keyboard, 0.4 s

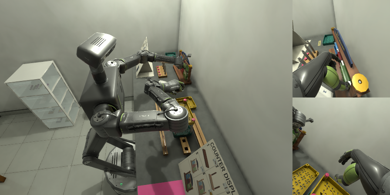R 155 645 716, 52 83 19, 78 -55 29, 39, tips 15 20 124, 23 74 125, 7 74 125, -10 40 66, -21 39 59. L 305 795 1179, 51 86 7, 13 0 -99, 51, tips 15 -3 124, 15 -92 125, 6 -45 64, -10 -42 58, -22 -41 53. Base. Camera 925, -6 69 72, 100 8 0

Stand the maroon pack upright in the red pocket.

L> a3 r6 z2 index 0 -1 0 middle 0 1 5 ring 0 1 4 little -1 1 3
